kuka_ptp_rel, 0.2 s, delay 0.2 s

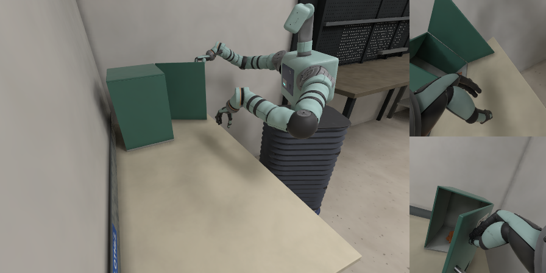R joints 63 63 -28 107 80 -64 73, 596 -159 329, 27 54 -80, 93 6 35, 0, tips 12 34 105, 18 41 105, 3 41 105. L joints 48 73 -41 128 84 -66 40, 447 180 134, 4 -3 -100, -73 68 -5, 40, tips 13 -13 105, 18 -66 105, 3 -66 105. Torso joints 229. Base. Camera 489 1064 590, 6 -86 -51, -100 -4 -4

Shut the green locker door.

R: PTP_REL {A1 1.24, A2 -9.10, A3 -2.69, A4 -1.66, A5 -14.23, A6 -3.02, A7 7.26}
